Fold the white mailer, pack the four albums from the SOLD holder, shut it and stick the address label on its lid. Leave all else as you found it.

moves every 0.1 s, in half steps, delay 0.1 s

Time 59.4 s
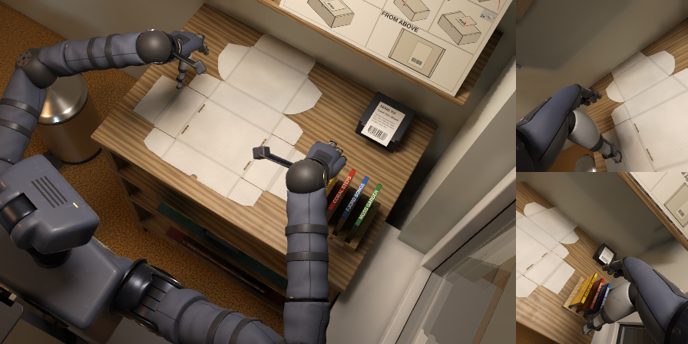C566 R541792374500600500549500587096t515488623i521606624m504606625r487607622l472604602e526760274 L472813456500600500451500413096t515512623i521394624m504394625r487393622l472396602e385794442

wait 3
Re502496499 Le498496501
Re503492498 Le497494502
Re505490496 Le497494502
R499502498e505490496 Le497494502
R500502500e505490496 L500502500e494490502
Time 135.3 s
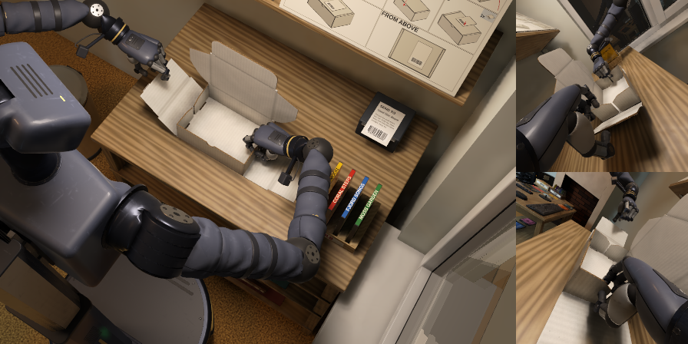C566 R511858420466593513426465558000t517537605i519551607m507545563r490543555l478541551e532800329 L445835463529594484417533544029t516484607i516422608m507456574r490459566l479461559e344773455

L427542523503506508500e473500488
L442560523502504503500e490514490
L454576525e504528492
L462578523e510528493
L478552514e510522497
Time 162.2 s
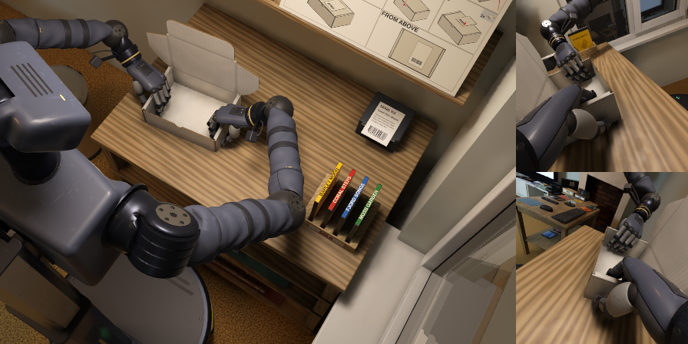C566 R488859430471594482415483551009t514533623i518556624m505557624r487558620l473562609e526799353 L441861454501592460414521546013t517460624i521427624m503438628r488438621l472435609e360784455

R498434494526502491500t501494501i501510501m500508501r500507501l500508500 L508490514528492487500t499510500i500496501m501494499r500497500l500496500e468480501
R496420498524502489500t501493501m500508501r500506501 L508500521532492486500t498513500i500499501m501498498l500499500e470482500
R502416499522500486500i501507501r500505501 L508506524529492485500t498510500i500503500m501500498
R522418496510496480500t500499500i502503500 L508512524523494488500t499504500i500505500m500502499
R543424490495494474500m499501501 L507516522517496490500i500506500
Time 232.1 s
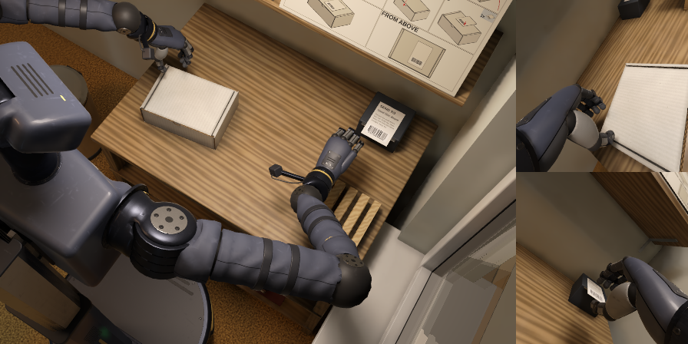C566 R569833413541573554537432563031t515524625i521570625m504570625r488570621l473572609e549765309 L458833472495599491408492462041t515480624i521423625m504424625r488424622l472423609e360764462

R561502494 L498502497506536498500t500497500i500506500m500502500
L501506494502536496500t500506501i500503500
L500508493499536496500
L500508493498538494500
L502508493500538493500
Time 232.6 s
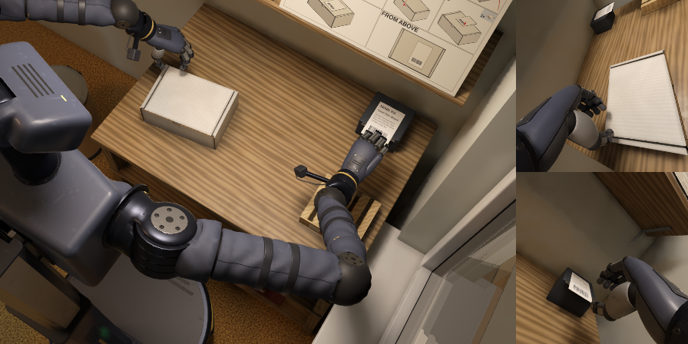C566 R582834412545571555538429560031t515524625i521570625m504570625r488570621l473572609e549765310 L457834471494600499400494493038t515479624i521426625m504426625r488425622l472423609e359764462

R500500500 L502510493501538494500
L502510493501538494500
L501508494499536496500
L500504497500522497500
hold
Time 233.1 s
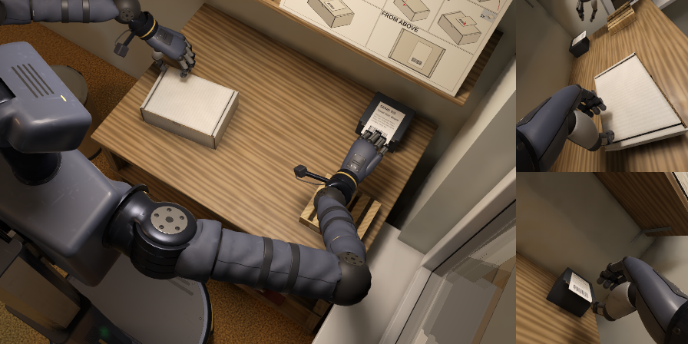C566 R582834412545571555538429560031t515524625i521570625m504570625r488570621l473572609e549765310 L458836470499600499404500527039t515481624i521426625m504426625r488425622l472423609e361768462

L500500500500502500500
hold
hold
R509536518511502492500t500505500i500496500m500496500r500496500l500496500
R519568536521502484500t500506500m500495500l500495500
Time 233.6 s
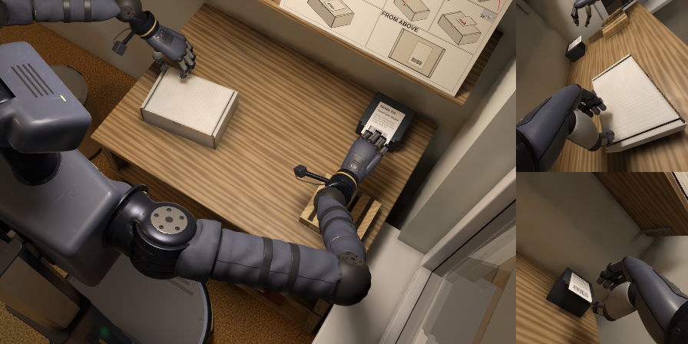C566 R582834412545571555538429560031t515524625i521570625m504570625r488570621l473572609e549765310 L458836470500600499405500531039t515481624i521426625m504426625r488425622l472423609e362768462

R521570542519502486500t500506500i500496500m500495500r500496500l500495500
R523546540516502491500t500505500i500495500m500495500r500496500l500495500
R520524533508500494500t500505500m500495500r500496500l500495500
R517514525t500505500i500495500m500495500r500496500l500495500
R516506521t500505500i500495500m500495500r500496500l500495500e496506531
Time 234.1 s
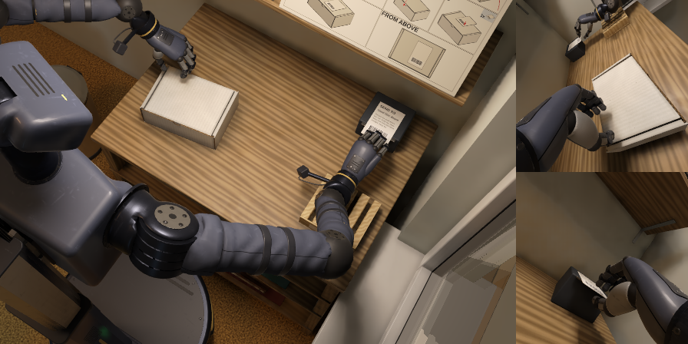C566 R588847422552557563532418548015t515532625i521563625m504562625r488564621l473564609e545781327 L458836470500600499405500531039t515481624i521426625m504426625r488425622l472423609e362768462

R510504517t500505500i500495500m500495500r500496500l500495500
R507500510t500505500i500495500m500494500r500496500l500495500
Rt500505500i500495500m500494500r500496500l500495500
Rt500503499i499499499m500499499r500494500l500494500
Rt501507497i499498498m501498498r500493500
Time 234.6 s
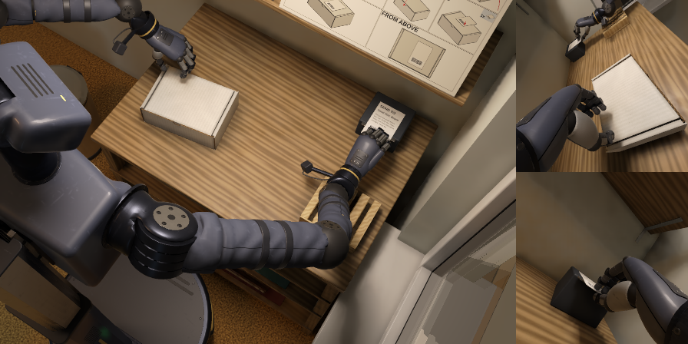C566 R590847425552557563531418548003t515538625i522556626m503555626r488557621l473556609e544782331 L458836470500600500405500531039t515481624i521426625m504426625r488425622l472423609e362768462

Rt501511496i499496498m501497498
Ri500495498m501496498 L500500500
Rt500510497i500494499m500495498
Rt501511496i500494498m500494497r500498499
Rt501512496i499493498r500497499
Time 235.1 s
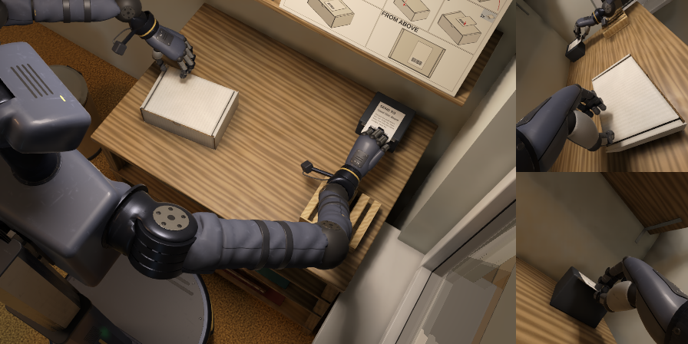C566 R590847425552557563531418548001t515540624i521556625m504556626r488552622l473552609e544782331 L458836470500600500405500531039t515481624i521426625m504426625r488425622l472423609e362768462

Rt501512495
hold
hold
R500498500501500502500
R500494500504500499500
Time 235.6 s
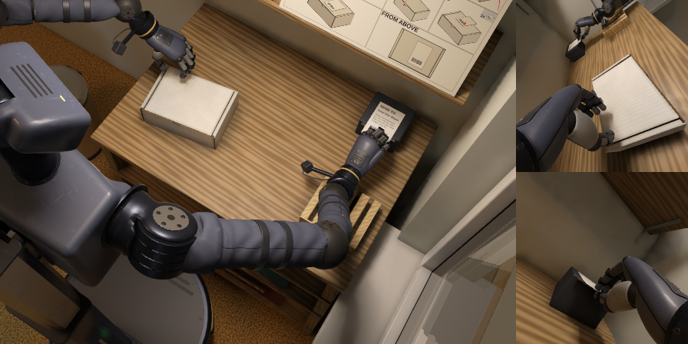C566 R590847425553557563531418548000t515541624i520555625m504556625r487552622l473552609e544782331 L458836470500600500405500531039t515481624i521426625m504426625r488425622l472423609e362768462

R500488500508500497500
R500482500510500493500t501511496m500497499r501496498
R499474498513500490500i500495498
R499468498516500491500
R496458495517500490500t501509497i500494498r500499500
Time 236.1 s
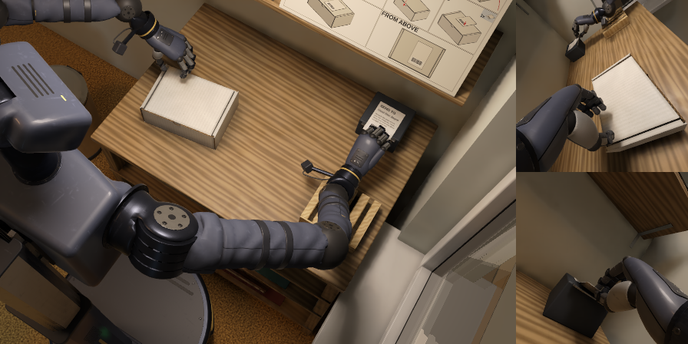C566 R591843426555549567527413542000t515543623i520554625m504554625r488549621l473552609e544783331 L458836470500600499405500531039t515481624i521426625m504426625r488425622l472423609e362768462

R496448495517500490500r500501500
R495438494511500492500t500508497i500493497
R495436494
R496458495
R499484498
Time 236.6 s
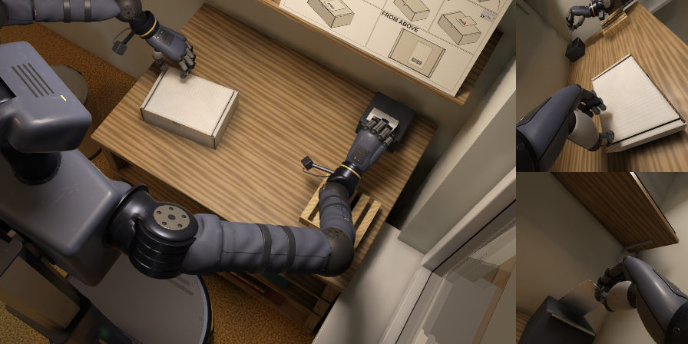C566 R590828424558537572520407532000t515543623i521554625m504554625r488549620l473552609e546778326 L458836470500600499405500531039t515481624i521426625m504426625r488425622l472423609e362768462

Rm501496498r500501500
hold
R493502500
R458500507500498500500e501496502
R419498516500496500500e500498500
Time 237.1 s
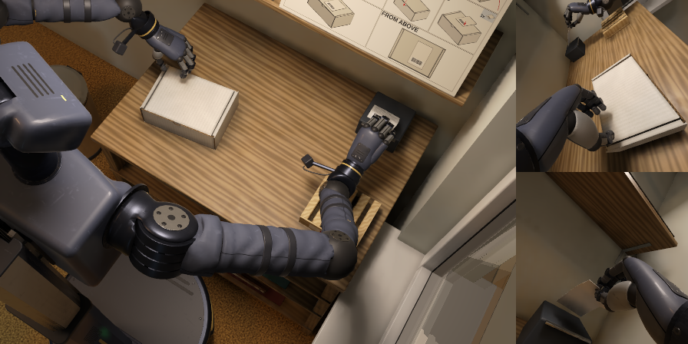C566 R589826424558537572520407532000t515543623i521554625m504554625r488550620l473552609e546777325 L458836470500600499405500531039t515481624i521426625m504426625r488425622l472423609e362768462

R400496520500496500500e498506504
R398498522500496500500e496510505
R398498522500494500500e494512509
R400498520500494500500e492516513
R400496520e492518519
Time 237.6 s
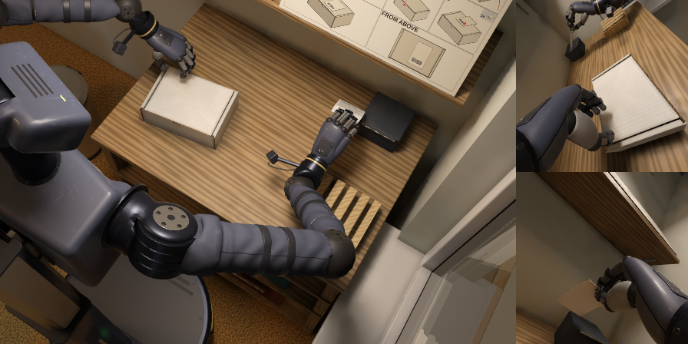C566 R564826429555538574519407533000t515543623i521554625m504554625r488551620l473552609e546779326 L458836470500600499405500531039t515481624i521426625m504426625r488425622l472423609e362768462

R398496522500494500500e490522523
R400496520500494500500e488522527
R400496520503494500500e484526532
R400498520e481530534
R400498520500496500500e478530537
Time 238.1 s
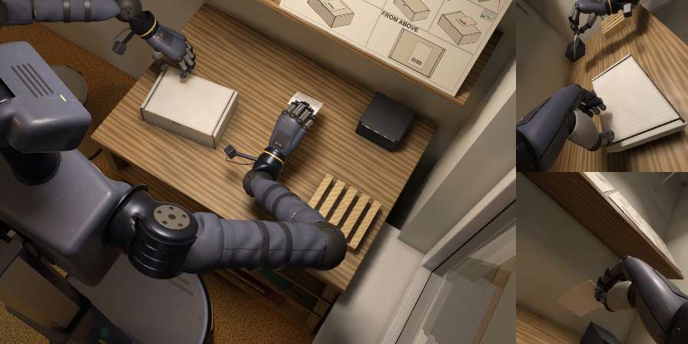C566 R537825434552537577518407533000t515543623i521554625m504554625r488551620l473552609e543784332 L458836470500600499405500531039t515481624i521426625m504426625r488425622l472423609e362768462

R400496520500494500500e475530539
R398498522500494500500e471532542
R397498520500494500500e467534543
R400498520e464534545
R400496520500496500500e459534546
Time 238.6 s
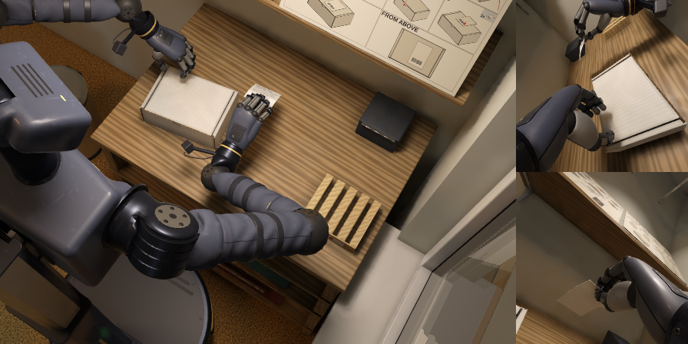C566 R510824439548537579517407534000t515543623i521554625m504554625r488551620l473552609e535793343 L458836470500600499405500531039t515481624i521426625m504426625r488425622l472423609e362768462

R400498520500494500500e455534547
R400498520500494500500e449532546
R400504518500496500500e442534546
R399512516e433536543
R407520513e431536537 L502500499
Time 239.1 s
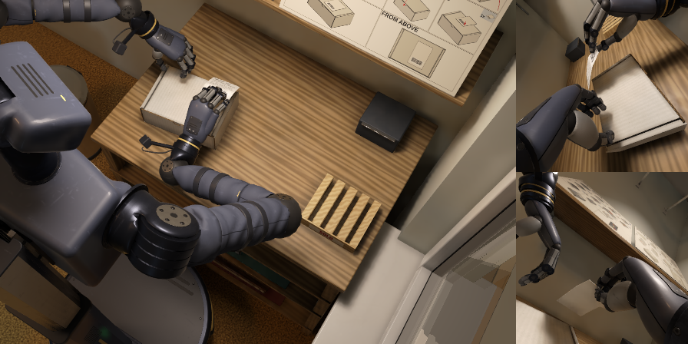C566 R483824443545537581515407534000t515543623i521554625m504554625r488551620l473552609e522802355 L458836470500600500405500531039t515481624i521426625m504426625r488425622l472423609e362768462

R440530507t501507498m500495498r500501500 L514502489500498500500
R479538498498500501500 L527506479e521494504
R496542488492500503500 L535506473500496500500e528496504
R496542481486498505500 L537506472
R494538482485498506500 L534506472502496499500
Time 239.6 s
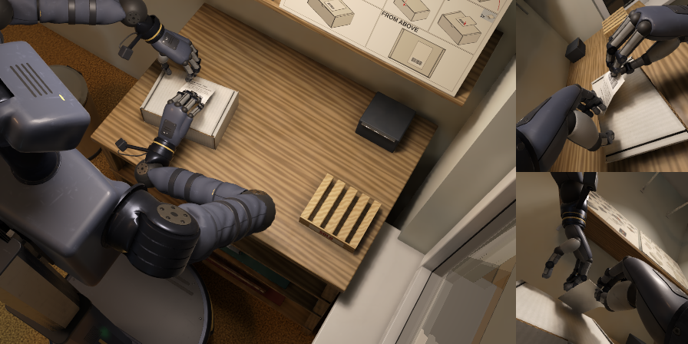C566 R470832444545539580516408536000t515543623i521554625m504553625r488551620l473552609e510809359 L463837466500600499404500529040t515481624i521426625m504426625r488425622l472423609e366768462

R492532486486500508500 L533508475
R494524492486500508500 L532510476
R498520494485500506500 L531514474500498500500
R500518493486500505500 L529520475
R497514492489500506500 L526522475
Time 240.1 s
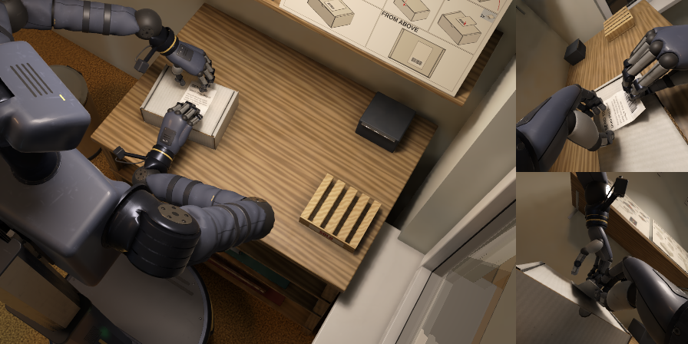C566 R468841441542553574521415548000t515543623i521554625m504553625r488551620l473552609e510811355 L472840460500600500404500527040t515481624i521426625m504426625r488425622l472423609e373770462

L514528482
R499502498 L504530492
L499520498
Rt499510496m500497498l500499500 Lm500499500
Ri500495499m500497499
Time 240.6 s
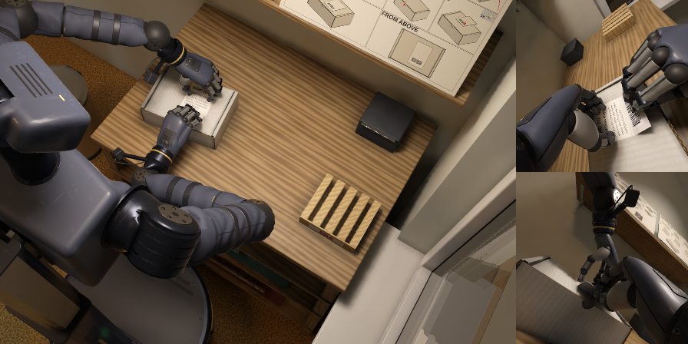C566 R468843440541557571523418552000t516541624i521553624m504553625r488552621l473552609e510811354 L476844456500600500404500526041t516482624i521426625m504427625r488425622l472423609e377773461

Lt499498500m500499501
Rt499508497i500497499m500498499
Rt500503499i499499499m500499499r500499500 Lt500493499i500502500m500501500
R502496499t500499500i500501500m500501500r500501500l500501500 Lt500489499i500505500m500502500
Rt500498500i500502500m500502500r500502500l500503500 Lt500487498i500506499
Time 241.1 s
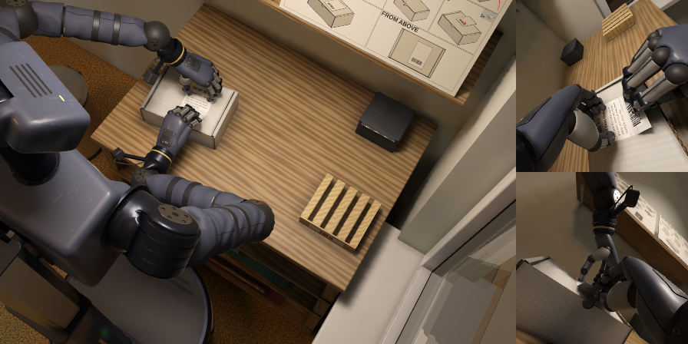C566 R467843439541557571523418552000t516541624i521553625m504553625r488553621l473551609e510811354 L476844456501600500404500526041t515482624i521426625m504427625r488425622l472423609e377773461

R500494497t500497500i500504500m500504500r500504500l500504500e505496506 Lt500491499
R498494494t499496500i500505500m500505500r500505500l500505500 Lt500498500i500503500e501498502
R496494491t498487499i500513500m500512500r500512500l500512500 Lt500502501i500500501m500499501
R494494485t497486499m500512501r500512501l500515500 Lt500504501i500498501m500499501
R489494478t497487499i500508501r500510501l499511500 Lt499505501i500497501m500498501
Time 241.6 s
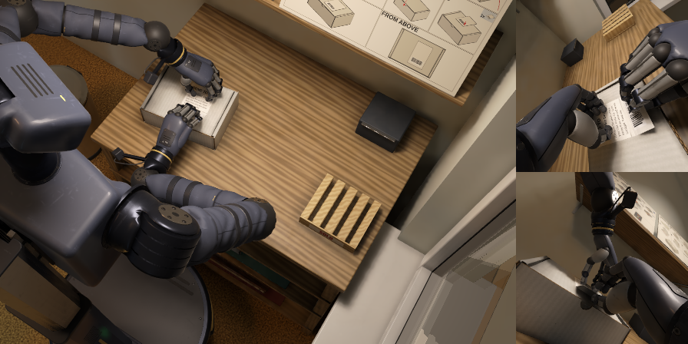C566 R468842439541557571523418552013t517532625i521560625m504560625r488560621l473559609e511811355 L476845456501600500404501527027t516472623i521431625m504429624r488425622l472423609e378772461

R485494474t497490499m500504500l500507500 Lt498505501
R483494468497500500500i500502501l500503500 Lt498505501
R482490463492500503500t498493499 Li500496500
R479484463489500506500
R485486474t498497500 Lt496504500
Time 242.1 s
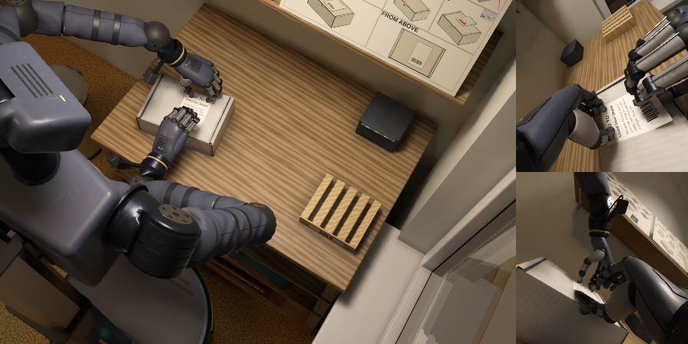C566 R465841433541558570523419553033t516521624i521569626m504569625r488570622l473572609e511812352 L476844455501600499404501527032t519476624i521429625m504427625r488425622l472423609e377772461

R496494491t500503501 Lm500499500
Rt501506501
hold
Lt497503501
L495514504
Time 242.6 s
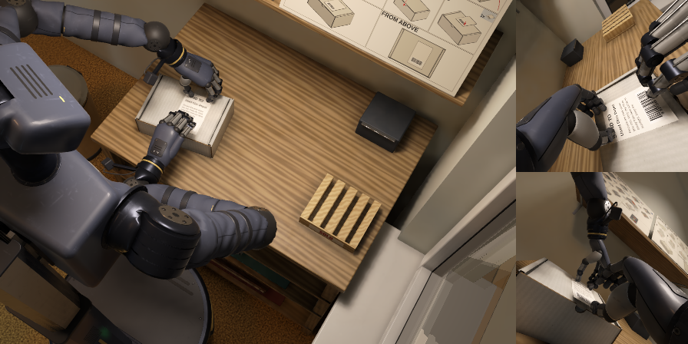C566 R463839429540561568525421556031t515523624i521569626m504569625r488570622l473572609e511812351 L476844456501600500404501526034t518477623i521428625m504427625r488425622l472423609e378772461

R502502503
hold
hold
hold
R485512484495494506500e502500496 L497502502500498500500
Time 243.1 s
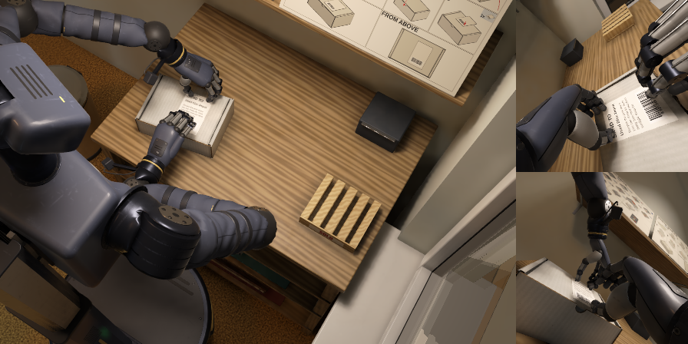C566 R463839429540561569525421556030t515524624i521569626m504569625r488570622l473572609e511812351 L476844456500600500404500526036t517478624i521427625m504427625r488425622l472423609e378772461

R469522466491490512500e500504487 L494492499500496500500
R459524456491488512500e497510480 L492490486500496500500
R459524456491488512500e494510479 L488494471t500502500i500499500m500499500
R471538469488492511500e495508484 L489508473
R489552488484496509500 L494520485t500501500
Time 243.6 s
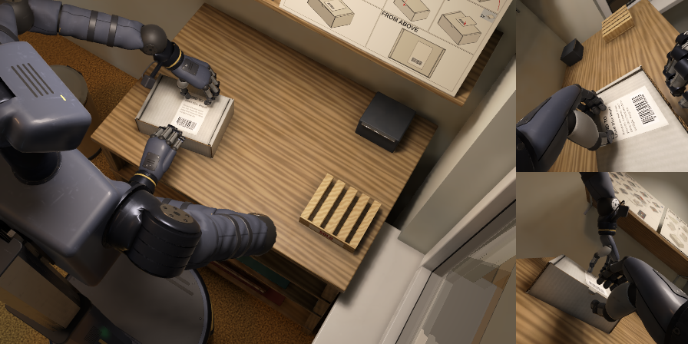C566 R455845420528569567526428564030t515524624i521569626m504569625r488570622l473572609e511814348 L474843452500600500403500524039t515480624i521426625m504426625r488425622l472423609e376771462

R501562504485498506500 L496520491
R507558512488500504500 L494516489
R506536511 L489516478m500500501
R502512506498500501500 L482516466
L477516457t504499501
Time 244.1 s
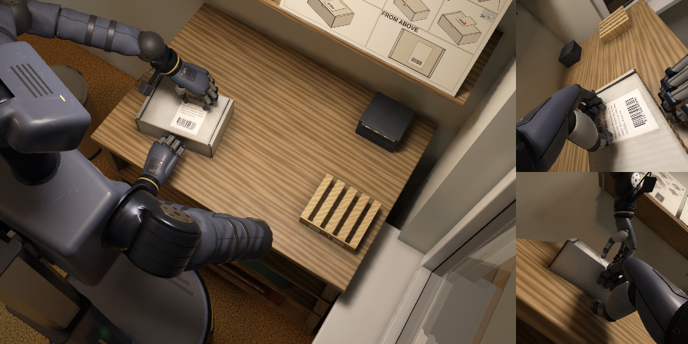C566 R455858421525576560529435571030t515524624i521569626m504569625r488570622l473572609e509816346 L473845448501600501403500524040t512481624i521426625m504426625r488425622l472423609e375771462

L477516452t505500501i500500501m500499501
L477516452t506500501
L478516454t507501500m500498501
L479516458t506501500
L481518464t506501500
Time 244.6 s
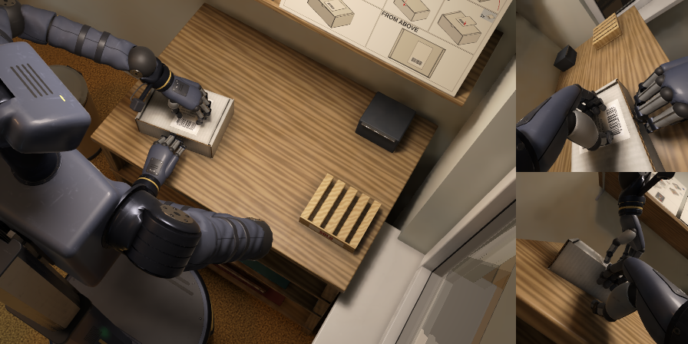C566 R455858421524576560529435571030t515524624i521569626m504569625r488570622l473572609e509816346 L468845438501600501403501524039t514480624i520426626m504426626r488425622l472423609e371773461

L485516474i501500500
L487516480m501499501
Lt501501501
hold
hold
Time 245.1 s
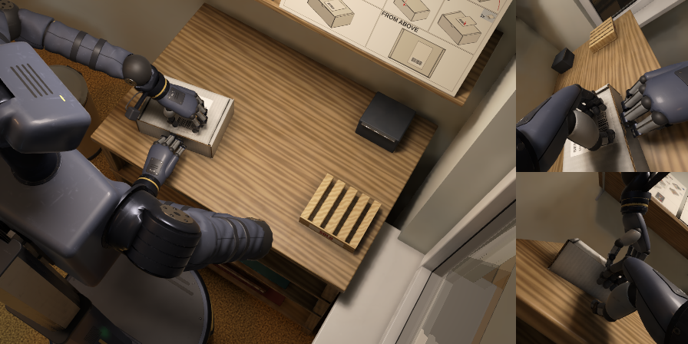C566 R455858421524576560529435571030t515524624i521569626m504569625r488570622l473572609e509816346 L466845433501600501403501524039t517480624i521426626m504426625r488425622l472423609e369775460

L495516496t500502500i500499499
R500500500
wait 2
R500500500 Lt501502501i500500501m500498501
L494514499
R500500500 Lt500503501
R503496498498500501500 L493510500
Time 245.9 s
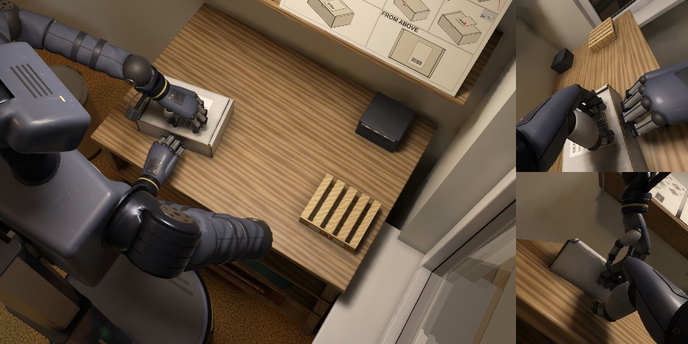C566 R455858421524576560529435571030t515524624i521569626m504569625r488570622l473572609e509816345 L466845432501600501403501524039t515480624i521425626m504426625r488425622l472423609e369775460

R511472484497496502500e529484495 L476484508498496501500i500501500
R524446469496490501500e555468486 L456458518499492498500
R543432467494486502500e581448474 L433446531500488493500t500500499
R561430474491482502500e595432466 L413456538498484494500t500499499m500501499
R573434480491480502500e599416458 L406462541498484494500
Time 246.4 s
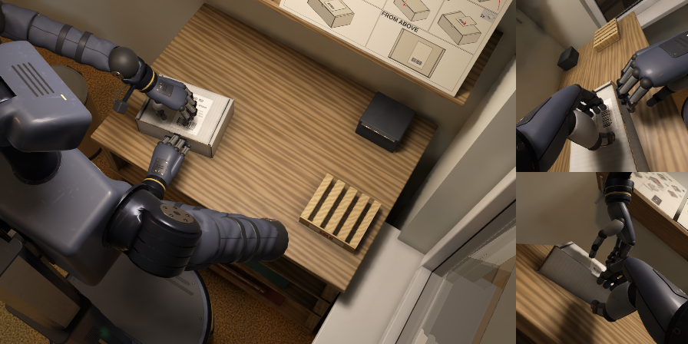C566 R460848416519579559525438575030t515524624i521569626m504569625r488570622l473572609e519809343 L458838436503600500402502519042t515482625i521426626m504424626r488425622l472423609e358770460

R578440484490480503500e593406450 L407464543500484493500t500499500
R586450490490484503500e582400443 L407464543500482493500
R592460496491486502500e569398435 L409466539498478491500
R594466499491486502500e557396429 L414468535499474486500
R594468499490486503500e543400425 L417470533501472482500
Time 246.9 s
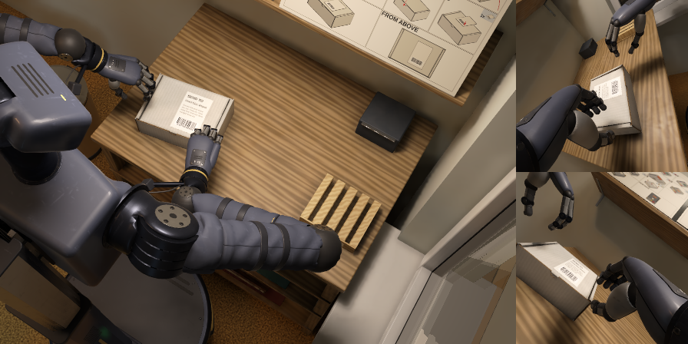C566 R481834412509584553513446583030t515524624i521569626m504569625r488570622l473572609e543785329 L433828446510599500401510502040t516481624i521426626m504425625r488425622l472423609e328760450

R594466499490486503500e529406423 L419470532502470479500
R589468498491486502500e516420428 L426474528501470482500
R556480498 L453484518500482490500
R520494500498496501500 L485496506499494496500
L500502503
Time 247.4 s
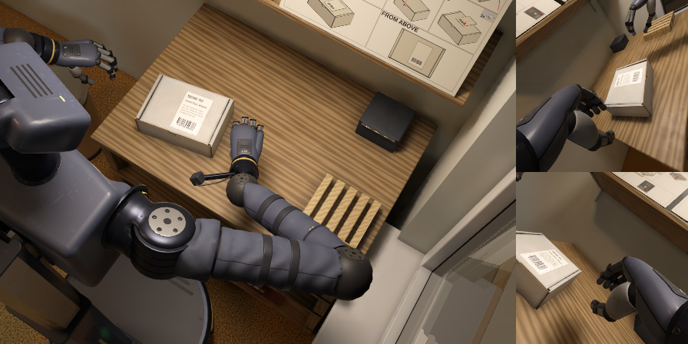C566 R503826412502588547504453588030t515524624i521569626m504569625r488570622l473572609e550763312 L414821453525597506406526479040t516481624i521426626m504425625r488425622l472423609e308750431

L501502502
L500500500
hold
R498500497
hold
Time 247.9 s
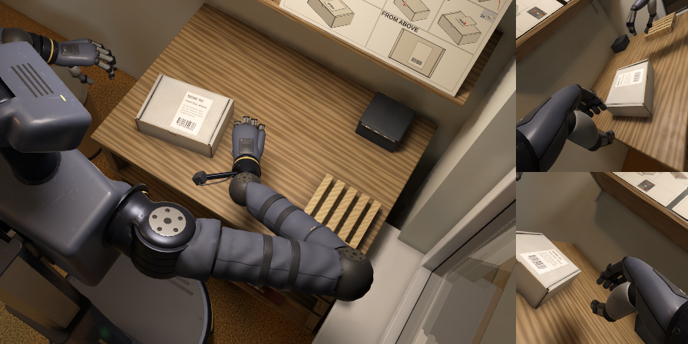C566 R503826412501588547503453588030t515524624i521569626m504569625r488570622l473572609e550763312 L414821454526597506406526478040t516481624i521426626m504425625r488425622l472423609e307750431

R499500498 L500500500
hold
hold
hold
hold
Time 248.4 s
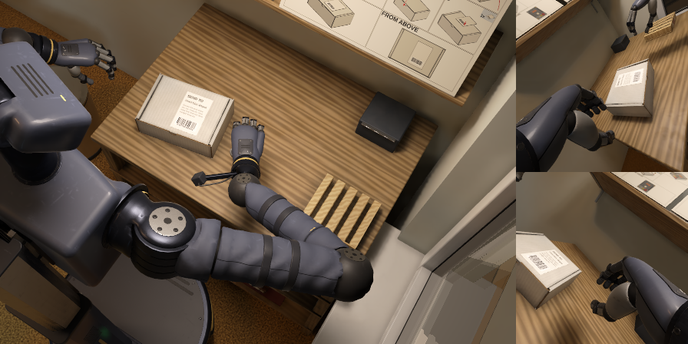C566 R503826412501588547503453588030t515524624i521569626m504569625r488570622l473572609e550763311 L414821454525597506406526478040t516481624i521426626m504425625r488425622l472423609e307750431

hold
hold
hold
R500500500
hold
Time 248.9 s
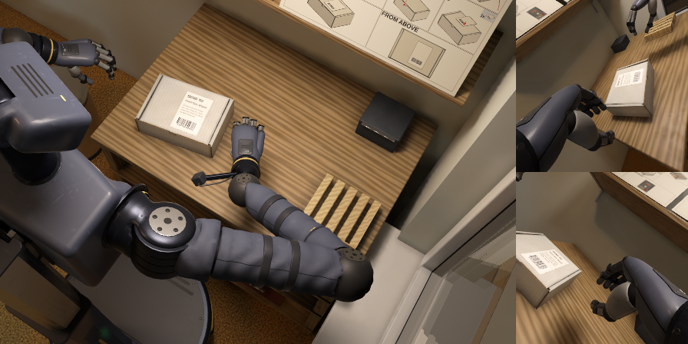C566 R503826412501588547503453588030t515524624i521569626m504569625r488570622l473572609e550763311 L414821454525597506406526478040t516481624i521426626m504425625r488425622l472423609e307750431

hold
hold
